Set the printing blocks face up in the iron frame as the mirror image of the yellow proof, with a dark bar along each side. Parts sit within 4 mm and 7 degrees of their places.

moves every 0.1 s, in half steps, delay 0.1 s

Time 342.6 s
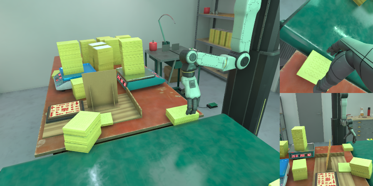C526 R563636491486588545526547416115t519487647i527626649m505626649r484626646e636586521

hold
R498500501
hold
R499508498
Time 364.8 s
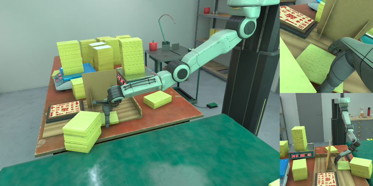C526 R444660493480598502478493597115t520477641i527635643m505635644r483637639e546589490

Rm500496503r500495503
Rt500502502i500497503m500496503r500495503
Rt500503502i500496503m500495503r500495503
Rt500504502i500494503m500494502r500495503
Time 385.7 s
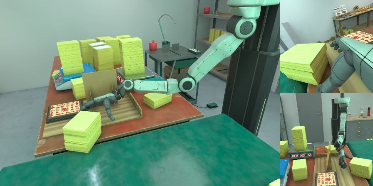C526 R433648473477560424403491522115t519463633i527648633m505649634r484648631e562616516

R474518462i500494504m500495504r500495503
R482522464498500501500t501501502i500499501m500500499
R491524471t500498499i500496502m500498500
R493516479t500494496i500500501m500498502
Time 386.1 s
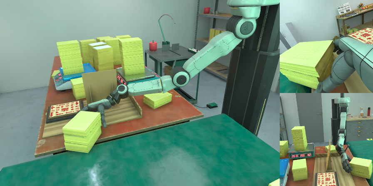C526 R427652465479558421402490519115t519474640i527640639m505641640r484640637e553606513

R497508486t500499498i500501500
Rt500503501i500500499m500501500r500499501
Rt500505502i500496501m500500498r500497503
Rt500506503i500495503m500498500r500495504
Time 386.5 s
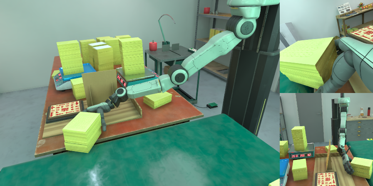C526 R426654462478558421402490520115t520471638i527640640m505640641r484639637e550603511

Rt500505502i500495503
Rt500502501i500498501m500499501
Rt500502501i500498501m500499501r500499501
Rr500499501
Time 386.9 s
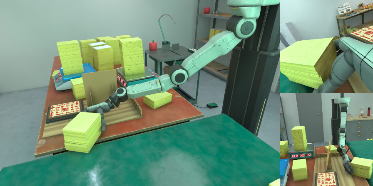C526 R426654462478558422402490520115t519477640i527635642m505638641r484634641e550603511

Rt500502501i500498501m500499501
Ri500498501m500499501r500498501
Rm500499501
R500500500497502499500t499500500r500499500
R501498502492504498500t500499500i500501500m500501500r500501499
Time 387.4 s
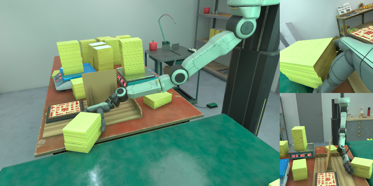C526 R426654462478558422402490520115t519479642i527634643m505637643r484632642e550603511

R501498502490504499500t499499500i500502499m500502499r500502499
Rt500498499m500502498r500503499
Rt502499500i500499501m500497502r500496502
Rt502499500i500495504m500493505r500492504
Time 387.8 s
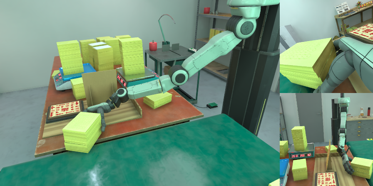C526 R426654462477554419403492522115t518477641i527635642m505638642r484634642e551604512

Ri500492506m500490507r500489503
Ri500501500m500489505r499489502
R500500500i500504497m500489503r499496501
Rt500502501i500497501m500501500
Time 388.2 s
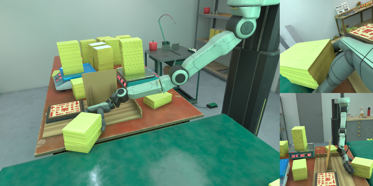C526 R426654462477554419403492522115t520476641i527633646m505628649r484622645e551604512

Rt500508503i500488504m500502499r500502500
Rt500515505i500485505m500501500
Rt500520505i500486504m500496500
Ri500490503
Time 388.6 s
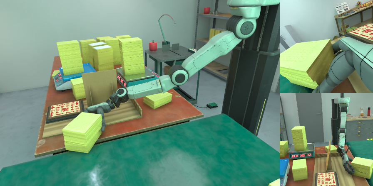C526 R426654462477554419403492522115t520479643i527626649m505626649r483622646e551604512

Rt499514503i500491502m500496501r500498500
hold
Ri500491502
Ri500494501
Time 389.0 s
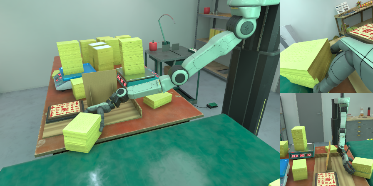C526 R426654462477554419403492522114t520488645i527619651m505621650r484621646e551603512

hold
hold
R503500498500504500500
R510500497500510500500
R516500496500518500500
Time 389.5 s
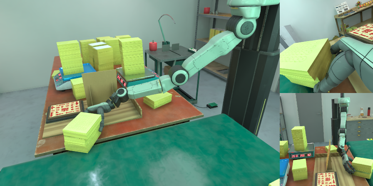C526 R427654462476554419403492523110t519490646i527618651m505621650r484621646e552605511

R522500494500522500500
R522500494500522500500
R520500495501522502500t500507501m500498500
R520500495501522502500
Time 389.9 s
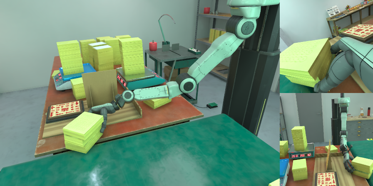C526 R430654462465555424407493537109t519491647i528618651m505621650r484621646e563616509

R523502496498522501500
R523502496498522501500
R523500496500524500500t501505501i500498501m500498501
R524500498500524500500t501501500i499500500m500499501r500499500
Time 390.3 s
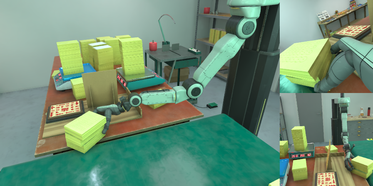C526 R435654462453554430415493552109t519491647i527617651m505621650r483621646e572624506

R527502499500524500500t501498499i500502499
R528502500500524500500t500504503i500491500m500489500r500498500
R523500501501518502500t499510505i500489500
R516498500501512502500t499518505i500488500m500490500r500497500
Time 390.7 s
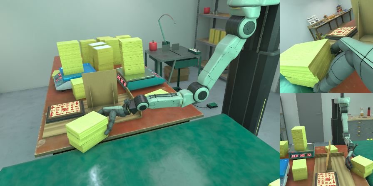C526 R440654462441554440426493567109t520489647i527616651m505619651r484620645e580628503

R507500501t499521505m500492500
Rr500497500
Rt500519504r500497500
hold
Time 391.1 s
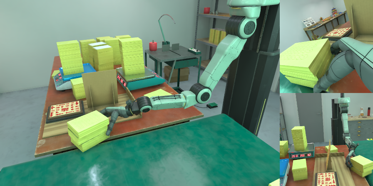C526 R442654462438554443429492570108t519489648i528614650m505617651r484617645e582629502

Rr500497500
hold
R504500500502504499500i499490501r500497501
R512500500502508499500t500513503i499492501m501494500
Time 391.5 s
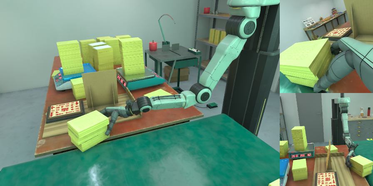C526 R442654463437554444430492571104t519491649i528613650m505616651r484614645e582629502

R524500502500514500500t500510503i499494501m501496500
R534500504500520500500t500508502i499495501r500499500
R542500506500522500500t499512503i499493501
R552498510500524500500t499513503
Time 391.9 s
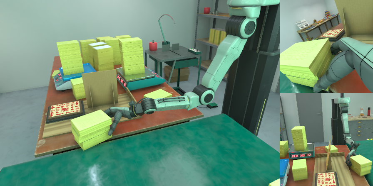C526 R448654464431554452439493579105t520490649i527614650m505615651r484614646e586631501

R555498513500524500500t499515503i499491501m500495500
R558500513501522502500t499516503i500490501m500494500
R561500514501518502500t499516503
R561498514500514500500t499513503i500491501r500498500
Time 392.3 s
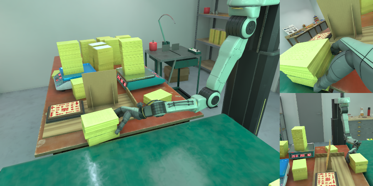C526 R460654467423554465454492588103t520492649i527613650m505615651r483614646e595635500

R557498516500510500500t499510502i500494501m501496500r500499500
R555500517500508500500t499507502i500496501m501497500
R554500518500506500500t499510502i500495500
R546500517502504499500t499514503i500493501m500496500
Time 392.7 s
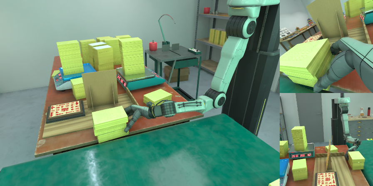C526 R473653471421554471462493592105t520490648i527613650m505615651r483614646e605638503

R537500513502504499500t499516504i500492501m500495500r500498500
R528500509t499515504
R520500507
R515500506t498514503
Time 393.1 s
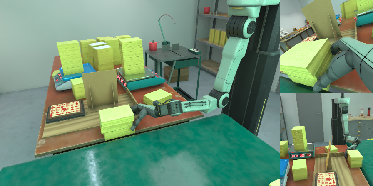C526 R481653474420554473464493593105t520491649i527614650m505616651r483613646e611640506

R509500504500502500500
hold
R500500500501500502500t499511502i500493501m500496500
Rt499508502i500494501m500497500
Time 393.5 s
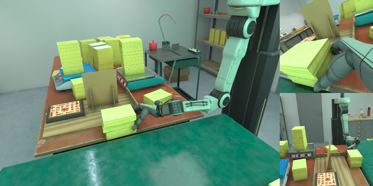C526 R482654475420554474465493593103t519493649i527614650m505615651r483613646e613641507

Rt499506502i500495501
Rt499504501i500498500m500499500r500499500
Rt500502501i500501500m501500500r500501500
Rt500502501m500501500
Rt500501500i500501500r500501500
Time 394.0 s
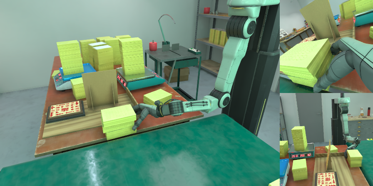C526 R482654475420554474465493593106t520490648i527615650m505616651r483614646e613641507

Rm500501500r500501500
Rt499501500i500501500m500501500r500502500
Rt499497499i500505500m500505500r500506500
Rt499492496i501512498m500512498r500512499
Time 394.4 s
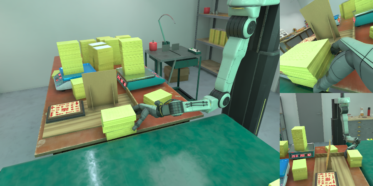C526 R482654475420554474465492593109t520489648i527617650m505618651r483616646e613641507

Rt500487493i501516495m500513496r500515497
Rt500487493i501515494m500512494r501514495
Rt500492495i500508495m500508495r501510495
Rt500498499
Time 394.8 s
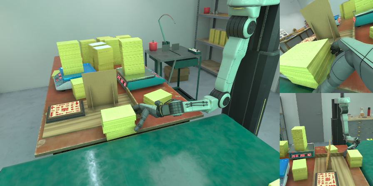C526 R482654475420554474465492593115t520475641i528635644m505633646r484633642e613641507

R501498497503500501500t500501501r500502498
R503490494505500502500t500502501
R506478494506500503500
R508462498505500502500
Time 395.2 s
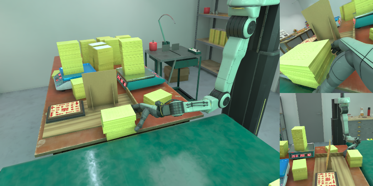C526 R482652474419554476465489593115t520476641i527636643m505636644r484637639e613641507

R517448506502500499500
R532436512495500498500
R544430517494500494500
R546424520498500492500
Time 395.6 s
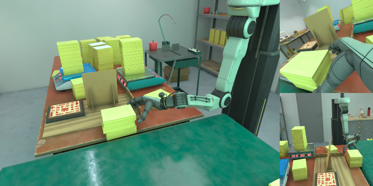C526 R488640476420555475465490593115t520476641i527636643m505636644r484637639e615641508

R547424522500500488500
R547424522504502486500
R543430519505502488500
R535440517505500488500
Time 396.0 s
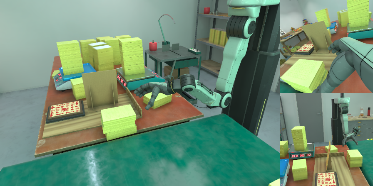C526 R499623481425561476465492593115t520476641i527636643m505636644r484637639e615641507

R523458512
R509484504
hold
R500500500
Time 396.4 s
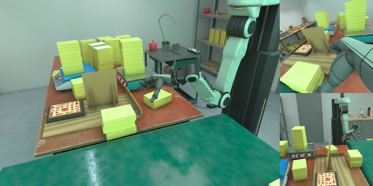C526 R503616483427565477464492593115t520476641i527636643m505636644r484637639e612641505

hold
hold
hold
hold
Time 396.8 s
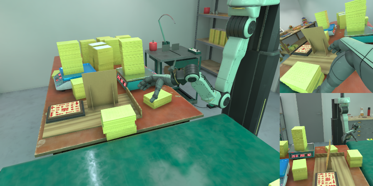C526 R503616483427565477464492593115t520476641i527636643m505636644r484637639e612641505

hold
hold
hold
hold
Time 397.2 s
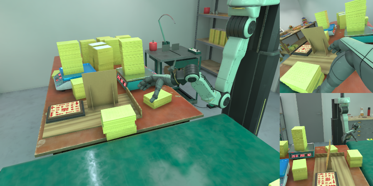C526 R503616483427565477464492593115t520476641i527636643m505636644r484637639e612641505

done
